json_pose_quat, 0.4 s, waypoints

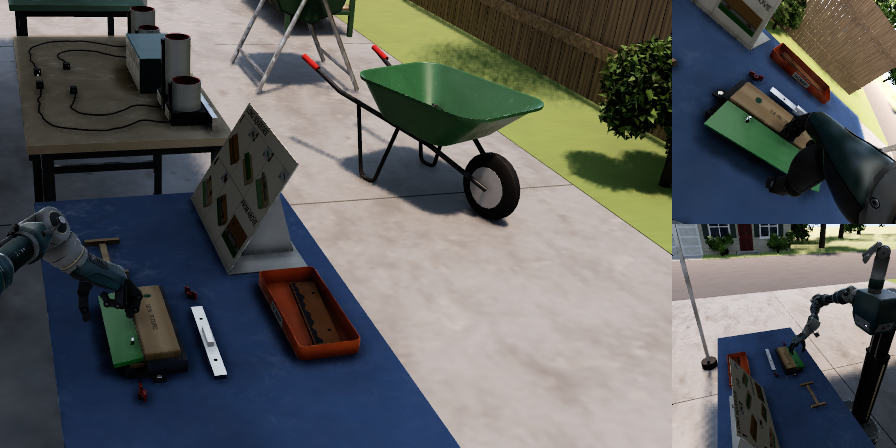R 417 -181 64, 3 -1 -100, 100 0 3, 64, tips 15 7 124, 24 86 125, 6 86 125, -10 40 66, -22 39 59. Base. Camera 266 -1697 999, 34 84 -43, 94 -33 8
{"arm": {"position": [0.417, -0.181, 0.064], "rotation": [0.013, 0.706, 0.708, 0.009], "gripper": 0.064, "thumb": [0.015, 0.007, 0.124], "index": [0.024, 0.086, 0.125], "middle": [0.006, 0.086, 0.125], "ring": [-0.010, 0.040, 0.066], "little": [-0.022, 0.039, 0.059]}, "base": [0.000, 0.000, 0.000]}

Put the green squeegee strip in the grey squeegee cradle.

{"arm": {"position": [0.417, -0.180, 0.044], "rotation": [0.011, 0.709, 0.705, 0.011], "thumb": [0.015, 0.008, 0.124], "middle": [0.006, 0.087, 0.125], "little": [-0.021, 0.039, 0.060]}}
